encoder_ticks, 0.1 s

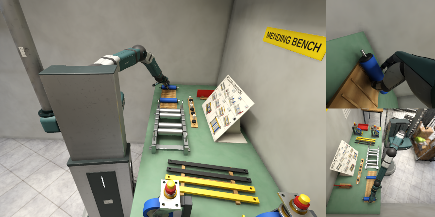R joints 33 77 61 -17 -30, 716 -437 36, 19 -48 -86, 95 -15 29, 22, tips 15 21 124, 16 72 125, 6 43 74. Torso joints 750. Base. Camera -685 -222 654, 85 -10 -52, -10 -99 2
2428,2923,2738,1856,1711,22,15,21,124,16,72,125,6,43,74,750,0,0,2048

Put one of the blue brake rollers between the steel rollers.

2428,2924,2737,1857,1711,5,17,45,118,19,50,119,6,43,71,750,0,0,2048
